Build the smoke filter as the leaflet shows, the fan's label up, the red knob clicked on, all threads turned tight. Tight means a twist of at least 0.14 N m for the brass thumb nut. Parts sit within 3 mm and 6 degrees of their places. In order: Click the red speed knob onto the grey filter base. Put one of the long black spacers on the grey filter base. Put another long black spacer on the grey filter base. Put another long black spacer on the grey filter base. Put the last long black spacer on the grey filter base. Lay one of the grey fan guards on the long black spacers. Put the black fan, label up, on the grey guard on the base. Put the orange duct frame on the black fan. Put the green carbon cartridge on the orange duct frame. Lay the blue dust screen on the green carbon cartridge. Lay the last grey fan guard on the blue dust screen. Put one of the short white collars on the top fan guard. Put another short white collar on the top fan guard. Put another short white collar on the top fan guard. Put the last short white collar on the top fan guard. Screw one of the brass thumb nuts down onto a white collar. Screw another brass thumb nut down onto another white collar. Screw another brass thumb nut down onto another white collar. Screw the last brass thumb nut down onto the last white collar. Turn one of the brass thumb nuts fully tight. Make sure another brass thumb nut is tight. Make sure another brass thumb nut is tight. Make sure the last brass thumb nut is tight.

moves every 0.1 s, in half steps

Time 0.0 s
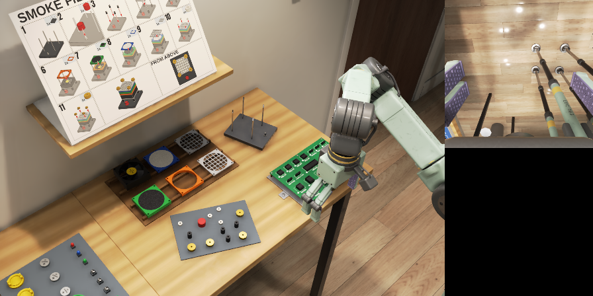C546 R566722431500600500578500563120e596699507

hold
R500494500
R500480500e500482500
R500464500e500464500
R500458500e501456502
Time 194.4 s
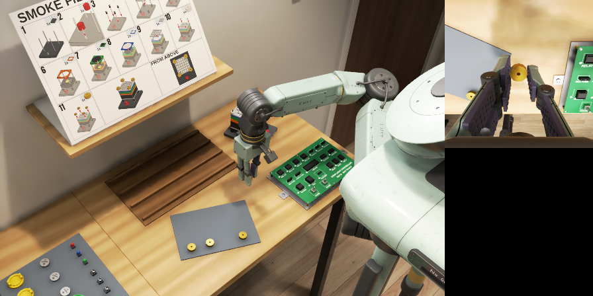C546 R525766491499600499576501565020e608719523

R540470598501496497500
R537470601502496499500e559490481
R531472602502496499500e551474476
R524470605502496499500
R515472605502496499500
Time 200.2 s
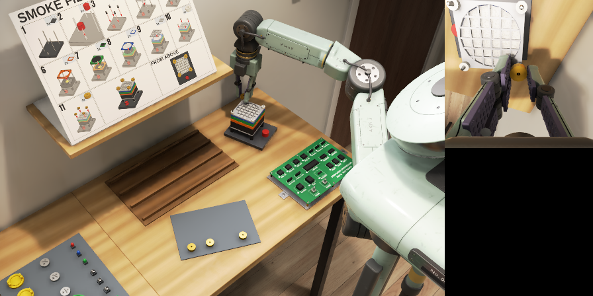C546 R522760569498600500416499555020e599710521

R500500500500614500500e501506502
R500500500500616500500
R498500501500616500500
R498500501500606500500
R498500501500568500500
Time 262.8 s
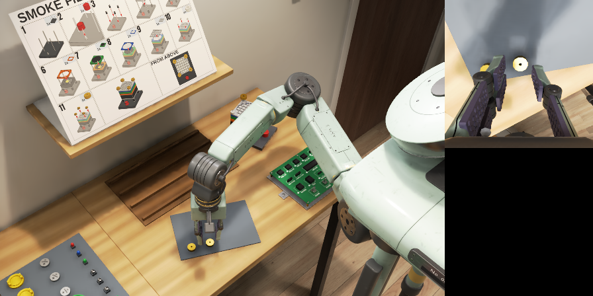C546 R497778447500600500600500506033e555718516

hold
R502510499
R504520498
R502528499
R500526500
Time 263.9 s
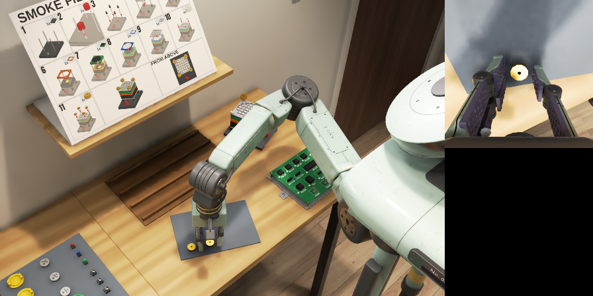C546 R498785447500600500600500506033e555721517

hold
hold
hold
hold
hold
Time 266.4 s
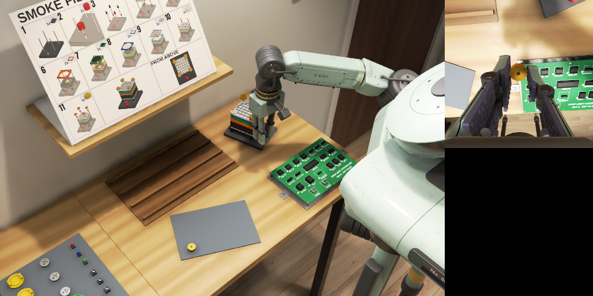C546 R535753519500600499579501561020e623715517

R496492611502476499500e484510509
R474498605502476499500e456512519
R453500599502476499500
R434502585503478501500
R424504566503480501500
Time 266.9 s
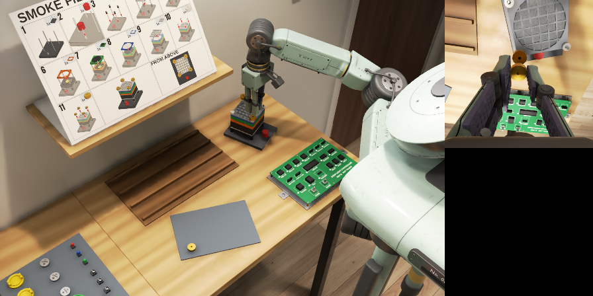C546 R530752544500600498566501575020e611718522

R423504549504482500500
R434504533504484500500
R452502519503488501500
R470502511
hold
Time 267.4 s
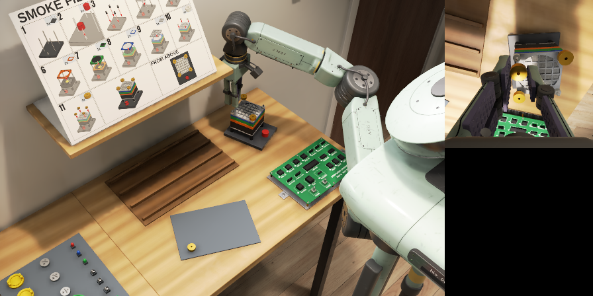C546 R514753554500600500555500584020e595718524

R496502500
hold
hold
R497510499
R498520496499500503500
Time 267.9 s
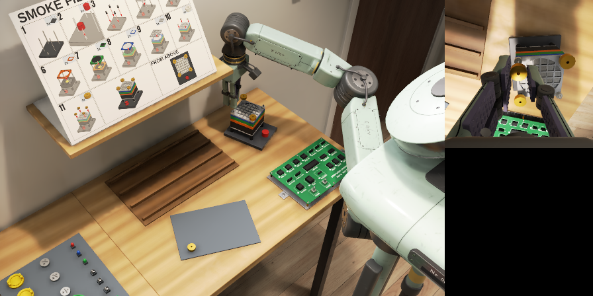C546 R513754554500600500555500584020e594718524

R499524498
R500522500
R500516500
R500514500
R500510500
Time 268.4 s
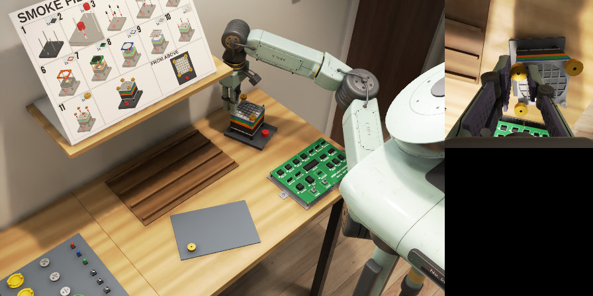C546 R513759554499600500555501584020e596721525

R499508498500504500500
R499506498500528500500
R500502500500556500500
R500500500500584500500
R500500500500604500500
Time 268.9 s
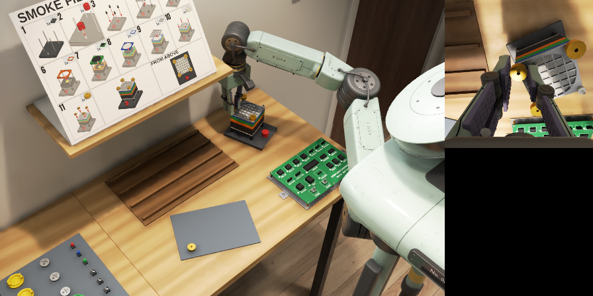C546 R513760554499600500581501559020e597720525

R500502500500614500500
R498502501500614500500
R498502501500616500500
R498502501500614500500
R498502501500614500500
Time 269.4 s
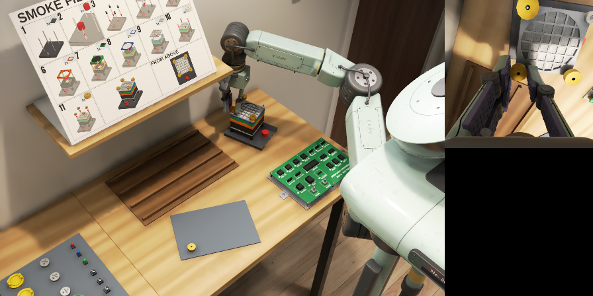C546 R513760554500600501587501451020e597716523

R498502501500616500500
R500502500500614500500e498472490
R500502500500614500500
R500502500500616500500
R498502501500614500500e498502501
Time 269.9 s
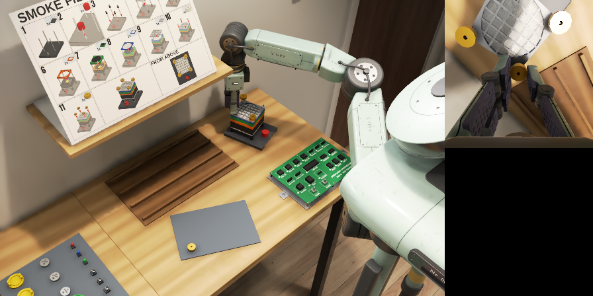C546 R513760554501600501502501400020e596709521

R498502501500614500500
R500500500500614500500e497498499
R500502500500612500500e499504503
R500502500500612500500
R500502500500614500500e499494498
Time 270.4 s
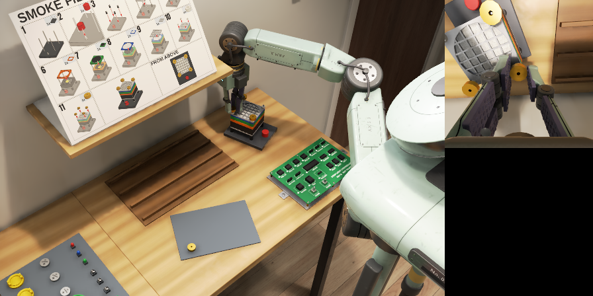C546 R513760554501600500415500447020e596709521

R500502500500614500500e501506502
R500502500500616500500
R500502500500614500500e501504502
R500502500500614500500e502508504
R500500500498614501500
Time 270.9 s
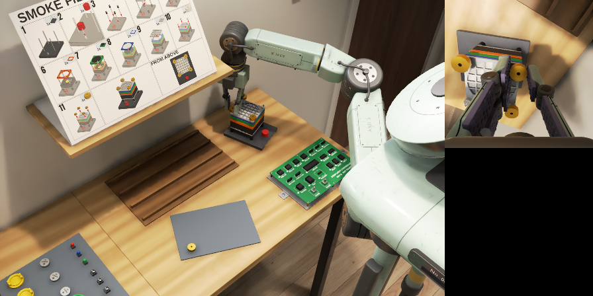C546 R513760554500600500411500546020e596710521

R500502500498616501500e501504502
R500502500500616500500e501504502
R500500500500614500500
R500500500500608500500
R500500500500570500500
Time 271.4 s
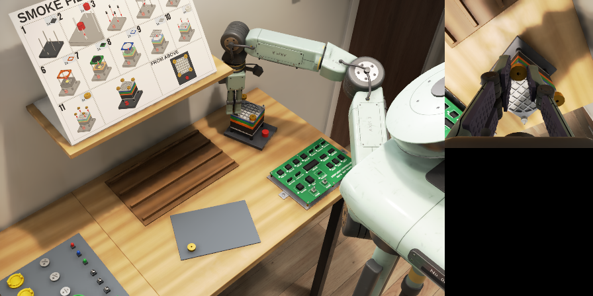C546 R513760554499600500490500600020e597708520

R500500500500526500500
hold
hold
R498502501500454500510
R497502499500408500507
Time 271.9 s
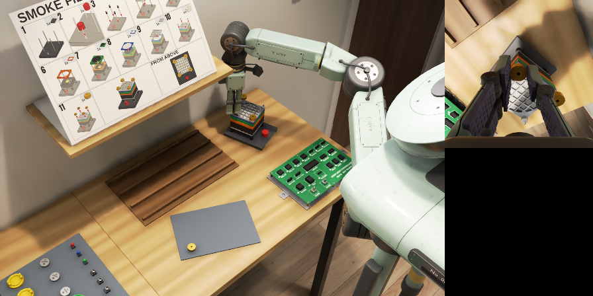C546 R513760554499600500475500597021e597708520

R497502499500386500500
R500500500500384500500
R501500502501386502500
R500500500501386502500
R500500500502384499500
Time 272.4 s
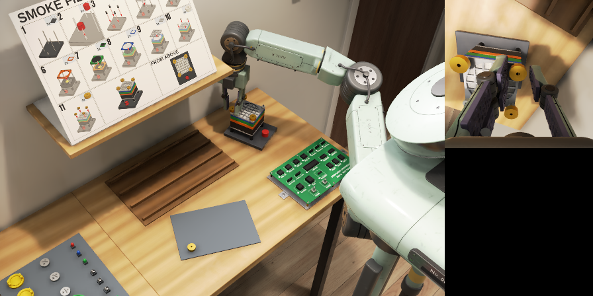C546 R513760554499600499404499527027e597714522

R499500498502386499500
R500500500501386502500
R502500499500388500500
R500502500500386500500
R497500499500386500500
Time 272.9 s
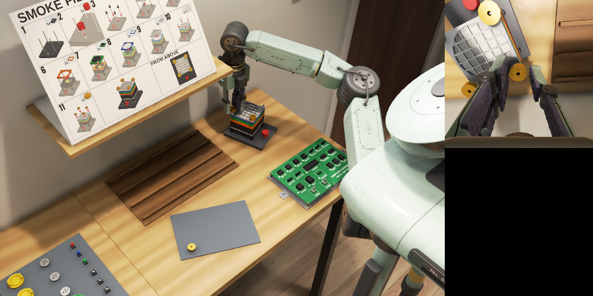C546 R513760554500600499420499440027e596718524

R500500500500384500500
R500500500501386502500e501506502
R500500500501384502500e504498498
R502500499502386499500
R502500499502384499500
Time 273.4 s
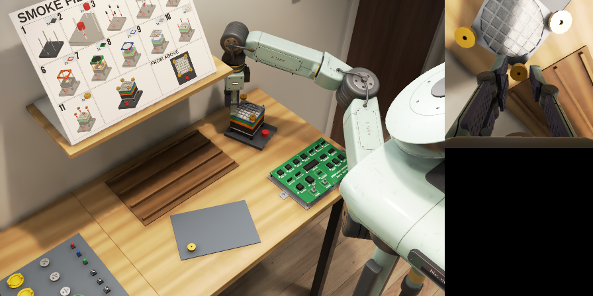C546 R513760554500600500523500403027e596720525

R500502500500384500500e500500500
R501502502500388500500e501490497
R501500502500386500500
R500500500500384500500
R498500501500386500500e501508502
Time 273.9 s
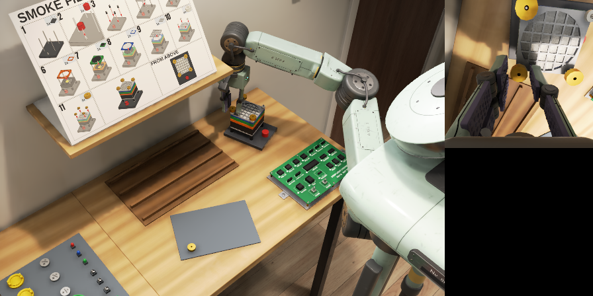C546 R513760554500600500591500459027e596721525

R500500500500384500500e501488497
R500500500500384500500
R501500502500384500500
R499500503500388500500
R500500500500404500500
